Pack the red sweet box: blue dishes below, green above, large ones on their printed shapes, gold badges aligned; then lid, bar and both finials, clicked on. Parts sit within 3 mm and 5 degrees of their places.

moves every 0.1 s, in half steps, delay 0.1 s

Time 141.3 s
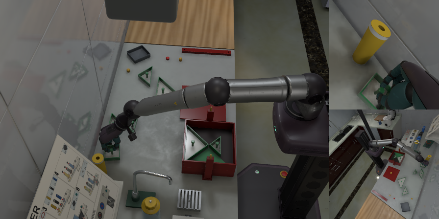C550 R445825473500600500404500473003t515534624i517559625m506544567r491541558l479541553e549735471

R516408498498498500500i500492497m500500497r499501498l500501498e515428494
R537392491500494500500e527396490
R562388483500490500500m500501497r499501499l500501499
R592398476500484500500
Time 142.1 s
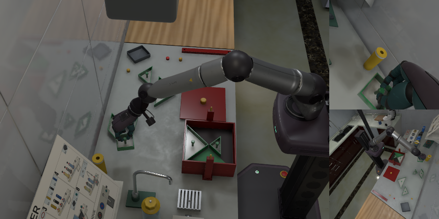C550 R469799467499600500409499460003t515534624i516559625m506545563r490543556l478542551e563699469

R648464488500472498500e575398545
R649470496500472498500
R652474502500472498500
R651480510500472498500
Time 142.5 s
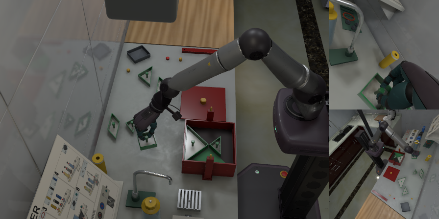C550 R492795466500600500415500447003t515534624i516559625m506545563r490543556l478542551e575683476

R650484518498472498500
R649488527498472498500
R649490535498472500500
R646494541500474500500
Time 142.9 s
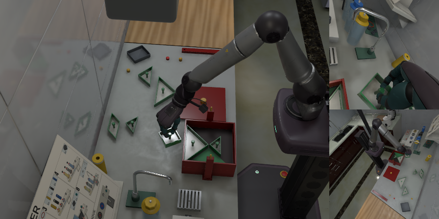C550 R512793469500600500423500436003t515534624i516559625m506545563r490543556l478542551e587674483

R645500549500474500500
R642508556500474498500
R636516561500474498500e544480538
R624526561500476498500
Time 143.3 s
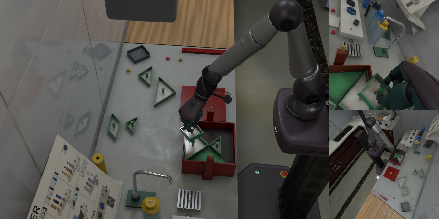C550 R534793476500600500433500426003t515534624i516559625m506545563r490543556l478542551e597668489

R605536555500480498500
R577542543500486498500
R549542529500490498500
R526532514
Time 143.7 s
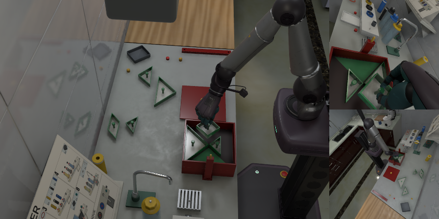C550 R547799483500600500440500420003t515534624i516559625m506545563r490543556l478542551e597669494

R513518506
hold
hold
hold
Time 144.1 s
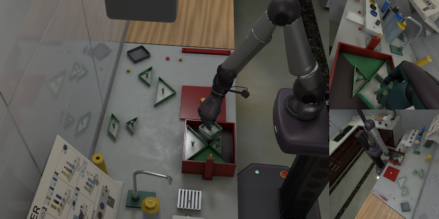C550 R549802484501600500441500419003t515534624i516559625m506545563r490543556l478542551e595670495

hold
R500504502
R501510504500502500500
R501516504
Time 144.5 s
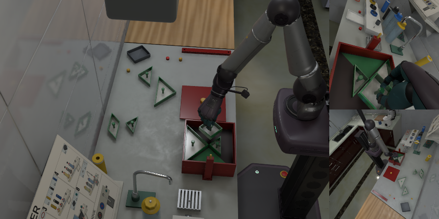C550 R549802484501600500441500420003t515534624i516559625m506545563r490543556l478542551e594670495

R501518504
R503520504
R503522504
R503522504
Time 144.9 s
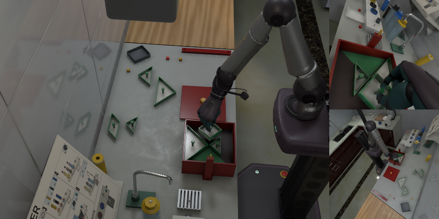C550 R549806485501600500440500420003t515534624i516559625m506545563r490543556l478542551e591672497

R503522504
R503522504
R502522502
R502522502
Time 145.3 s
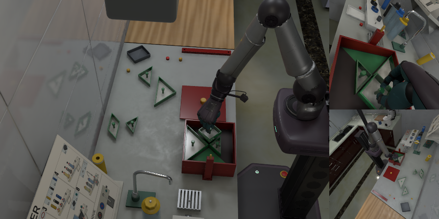C550 R549810485501600500440500420003t515534624i516559625m506545563r490543556l478542551e588675499

R502522500
R500522502
R502522500
R502522502t499507498
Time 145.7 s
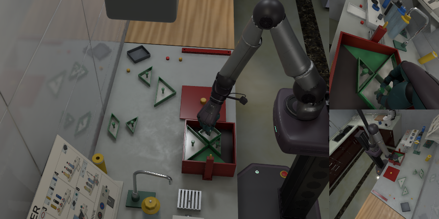C550 R549813485501600500440500420003t515534624i516559625m506545563r490543556l478542551e585677500

R502518500
R502512502
hold
hold
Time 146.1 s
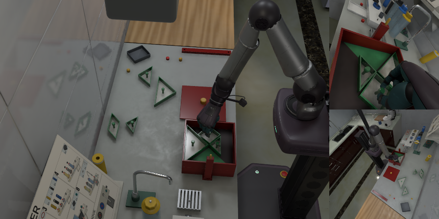C550 R549815485501600500440500420003t514534624i516559625m506545563r490543556l478542551e583679501

hold
R502500500500504502500t502507499i501492498
R504500499500508502500
R504500499500512500500
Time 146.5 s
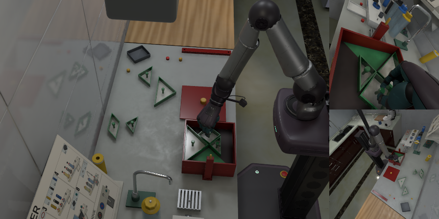C550 R549815485500600500439500421003t514534624i516559625m506545563r490543556l478542551e583679501

R504500499500514500500
hold
hold
hold
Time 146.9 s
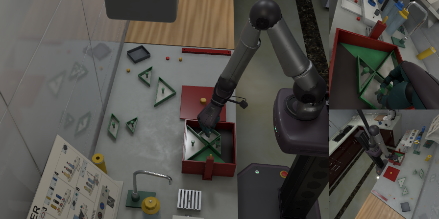C550 R549815485500600500434500425003t513534624i516559625m506545563r490543556l478542551e583678501

hold
hold
R504500499498506500500t504507498
R504498499498510500500
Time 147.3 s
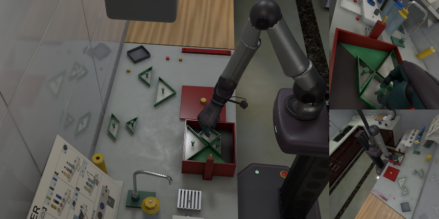C550 R549815485500600500434500425003t513534624i516559625m506545563r490543556l478542551e583678501

R504498497500514500500
R504498497500512500500
R504498497500510500500
hold
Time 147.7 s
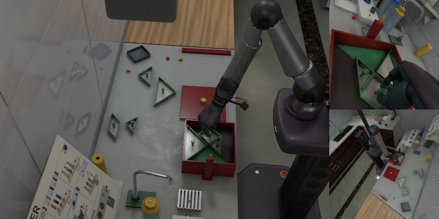C550 R549815485500600499429500430003t515533624i516559625m506545563r490543556l478542551e584678501

hold
hold
hold
hold
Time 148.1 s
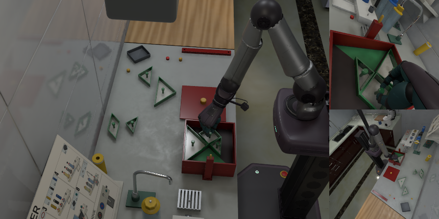C550 R549815485500600499428500430003t515533624i516559625m506545563r490543556l478542551e584678501

hold
Rt501504499i501496499
Rt499500500i500499500
Rt500498500i500502500
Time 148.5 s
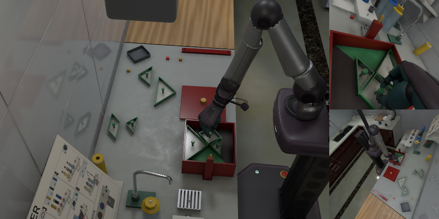C550 R549815485500600499428500430005t515532624i516560626m506545563r490543556l478542551e584678501

R500496500t500496500i499504500
R502488502
R502476502500498500500t500498500m500500501r500500501
R502464502500496500500m500500502r500498503l500500503
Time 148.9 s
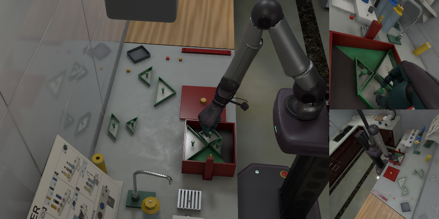C550 R549813485500600499428500430010t515529624i515563626m506545563r490542557l478542551e585677501

R502456500502494500500i500502500m500499507r500498506l501498505
R502454500502492500500m500499505r500499504l501497504
R502458500502492500500m500499507l501498504
R502470500500494500500m500500505r500500502l500499504
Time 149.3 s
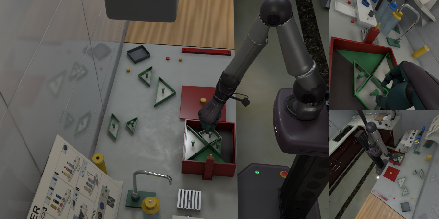C550 R549806485500600500431500427010t515529624i515565626m506543570r490541561l479539557e592672498

Rm500500505
Rm500500502r500500502
Rm500500502r500500502
Rr500500502
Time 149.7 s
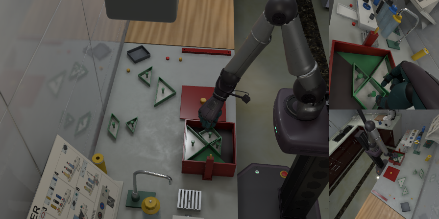C550 R549805484500600500432500427010t515529624i515565626m507543573r490541564l478539559e594671497

Rr500500502
R502500502
R504510501
R506522501500502502500
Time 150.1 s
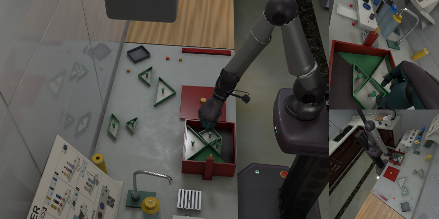C550 R549806485500600500432500427010t515529624i515565626m507543574r490541566l478539559e593671497

R506536501
R504546501
R502544502
R502538502t500505500i500494500
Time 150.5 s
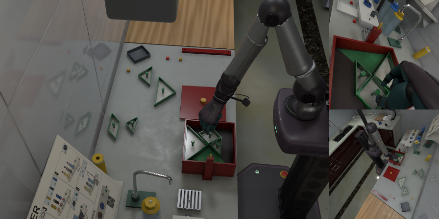C550 R549812485500600500431500427010t515529624i515565626m507543574r490541566l478539559e587675500

R502524502
Rt500505500i501493500
R502506500t500504500i501497500
Rt500502500i501496499
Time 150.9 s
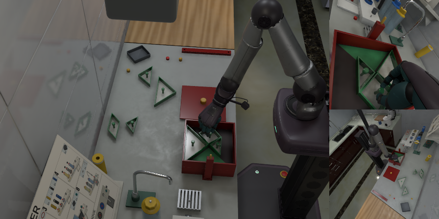C550 R549815485500600500431500427004t515533625i516560626m507543574r490541566l478539559e584678501

Rt500506498i501491497m500500498r500500499l501500499
Rt501508497i501489496m500500497r500500497l501500497
Ri501490497m500500497
Rt501510497i502490497m500500497r500500497
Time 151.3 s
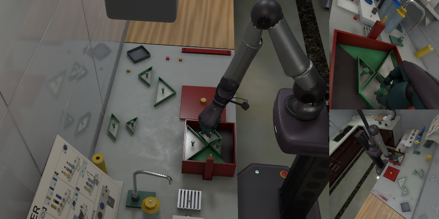C550 R549815485500600500431500427003t515533624i516559626m507544571r490540563l479539557e584678501

Rm500500497r500500497l501500497
Rm500500497
R502498502500498500500m500500497r500500497
R500498502500492500500m500500497r500501497l500500498
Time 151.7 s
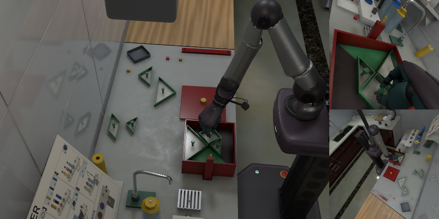C550 R550815485500600500432500427003t515533624i516559626m507544568r490540560l479539554e584678501

R498498502500486500500
R496498503500482500500m500500497r500501498l500501498
R498500502500480500500
R498500502500484500500m500500497r500501498
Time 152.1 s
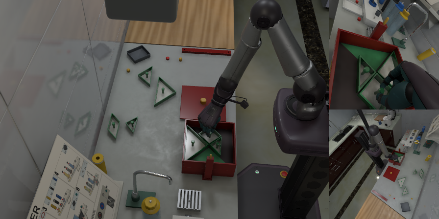C550 R549815485500600500438500422003t515533624i516558626m507544565r490541558l479540552e584678502

hold
Rm500501498l500501499
Rr499501499
hold
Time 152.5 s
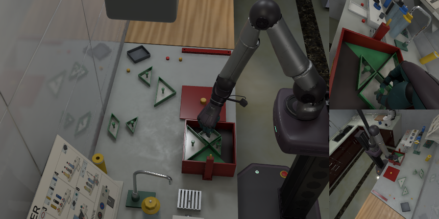C550 R549815485500600500441500419003t515533624i516558626m507545563r490542556l479541551e583679502

R502498500
Rt501507498i500493498l500501500
Rt500502499i500498499l500501500
Rt500499500i500501500l500499500
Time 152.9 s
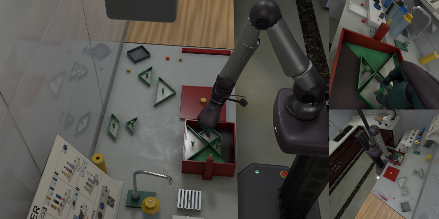C550 R549815485500600500441500419004t515533624i516559626m507545562r490543556l478542551e583679501

Rt500497500i500503500l500499500
R502496500t500496500i500504500
R504486497
R507474493t500499500i500503500m500499503r501498502l501500501
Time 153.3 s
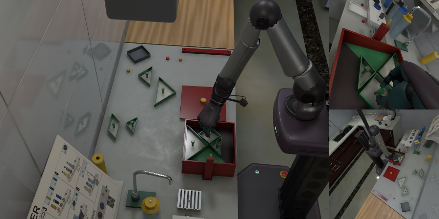C550 R549814485500600500441500419010t515529624i516563626m507545562r490543556l478541551e584678501

R513462482500498500500t500501500m500499504r500499504l501499503
R519456467500496500500t501500500i499502500m500499508r500497505l501498504
R529458449500494500500t500499500r500499506l501499505
R535464436500494500500t500499500
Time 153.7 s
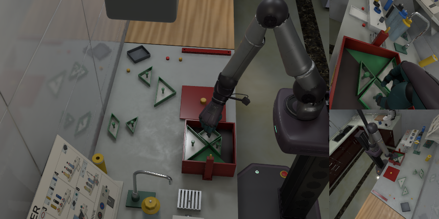C550 R552808479500600500443500418011t515529624i515565626m507543570r490540562l479539556e590673497

R535474436m499500502r500501503l500500502
R531482447500496500500m499500502r500500502l500500502
R519490467r500500502
R512494482m500500502r500500502l500500502
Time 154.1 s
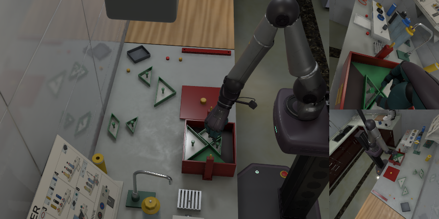C550 R556805471500600500444500417011t515529624i515566626m506543572r490540565l478539558e595670493

Rm500500502
hold
hold
R504510501
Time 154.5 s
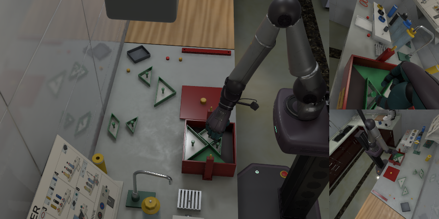C550 R556805471500600500444500417011t515529624i515566626m506543574r490540566l478539559e595670493

R505524503
R505538503
R503548504e447534524
R502546502
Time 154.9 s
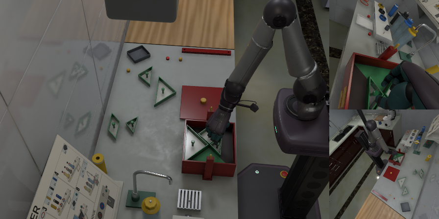C550 R556811471500600500444500417011t515529624i515566626m506543574r490540566l478539559e590673495

R502538502t500505500i501494500
R502524502
R502514502i501493500
Rt500504500i501493500
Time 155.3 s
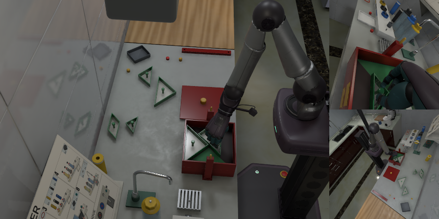C550 R556815471500600500444500417004t515533624i516561626m506543574r490540566l478539559e584677497

Rt500501500i500497499
Rt500505498i500493497m500500499r500500499l501500499
Rt501509497i501491496m500500497r500500497l501500497
hold
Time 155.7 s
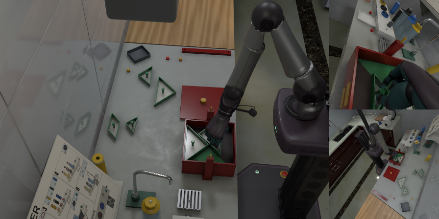C550 R556815471500600500444500417003t515533624i516558625m506543572r490540564l479539558e584677497

R502498500m500500497r500500497
Rm500500497r500500497l501501498
Rm500500497l501501498
Rm500500497r500500497l500501498
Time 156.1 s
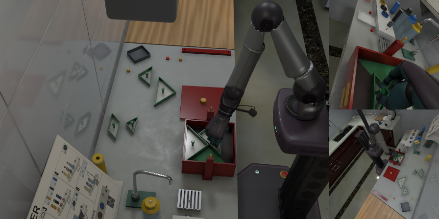C550 R556815471500600500444500417003t515533624i516558625m506544569r490540561l479540555e584677497

hold
R502498502498498500500m500500497r500501497l500500498
R500498502500494500500
R500498502500490500500m500500497r500501498l500501498
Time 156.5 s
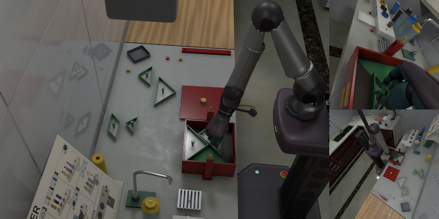C550 R556815471500600500446500416003t515533624i516558625m506544566r490541558l479540553e584677497

R500500502500488500500
Rt500509498m500501498r499501498l500501499
hold
hold
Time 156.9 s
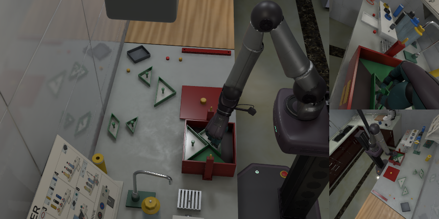C550 R556815471500600500450500414003t515533624i516559625m506545564r490542556l478541552e583677497

R502498502500498500500
hold
hold
hold
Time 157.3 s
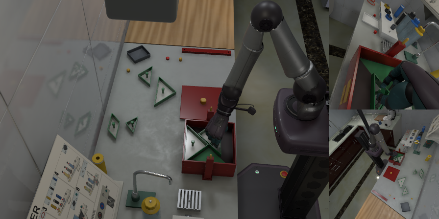C550 R556815471500600500450500413003t515533624i516559625m506545564r490542556l478541552e584677497

hold
Rt501504499i501495499
Rt500501500i500500501
Rt500498500i500502500
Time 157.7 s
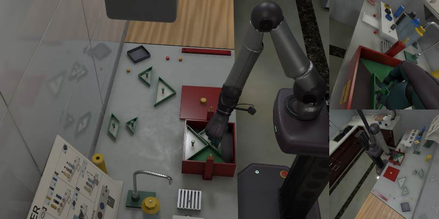C550 R556815471500600500450500413004t515533624i516560626m506545564r490542556l478541552e584677497

R500494502t500496500i500504499
R497484505500502500500
R489470510500504500500t500501500i500499500
R471454520500508500500t500499500i499502500m500500502r500500503l500499502
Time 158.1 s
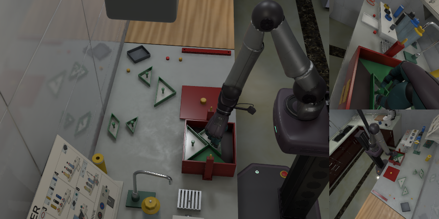C550 R555812472500600500449500414008t515531625i516562626m506545563r490542556l478541552e585676497

R449446536500514500500i499502500m500499507r500499504l501498505
R423446556500520500500t500498500m500500506r500499507
R408452572500524500500m500500503l500499502
R398460588500528500500m500500502r500499505l500500502
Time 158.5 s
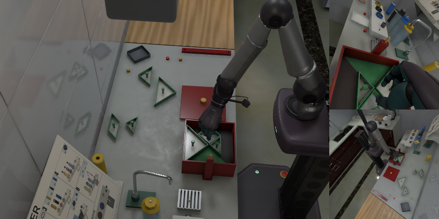C550 R543805480500600500441500420011t515529625i515565625m506544569r490541563l478539556e590672496

R395470596500532500500m500500502l500499502
R396478602500534500500r500500502
R399484608500534500500m500500502l501500502
R405490613500534502500m500500502
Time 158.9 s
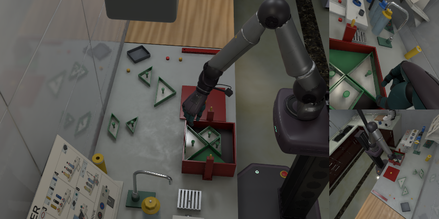C550 R529802494501600500429500430011t515529624i515565625m506544571r490540566l478539558e587675497

R410494618500534502500m500500502
R417500623500534502500m500500502
R424504626500534500500
R430510630500534500500
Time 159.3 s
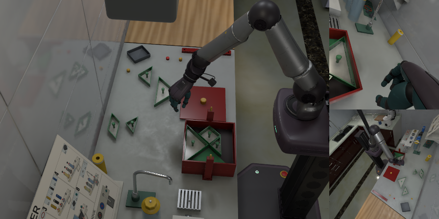C550 R514801515501600499416500446010t515529624i515565625m507544574r490540566l479539559e581680502

R437514633500534500500e460548546
R445518635502534502500
R452522639502532502500
R458530640502532502500
